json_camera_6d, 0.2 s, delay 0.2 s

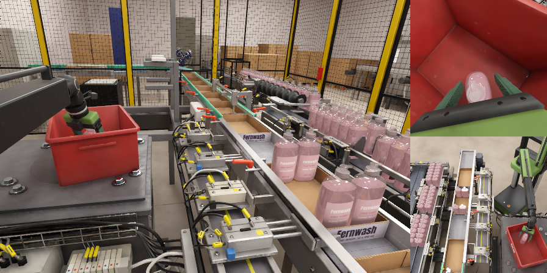R -439 25 958, 5 74 67, 98 10 -18, 85. Camera 425, 3 -93 -36
{"arm": {"position": [-0.439, 0.025, 0.958], "rotation": [0.203, -0.666, 0.718, 0.978, 0.103, -0.181], "gripper": 0.085}}

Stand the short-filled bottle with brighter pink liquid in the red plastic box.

{"arm": {"position": [-0.438, -0.010, 0.944], "rotation": [0.202, -0.672, 0.713, 0.978, 0.102, -0.181], "gripper": 0.085}}
